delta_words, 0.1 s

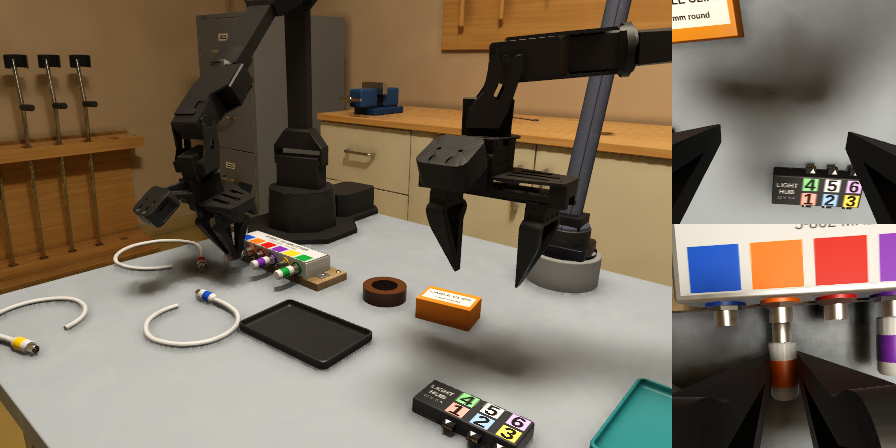R -159 285 777, 16 97 18, 72 1 -69, 13. L 155 207 518, -1 100 -2, 76 -1 -65, 66. Camera 315, 0 29 96, 100 0 0

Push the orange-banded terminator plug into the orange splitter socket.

R right 1 up 1 away 1 tipaway 0 close 10 L tipaway 0
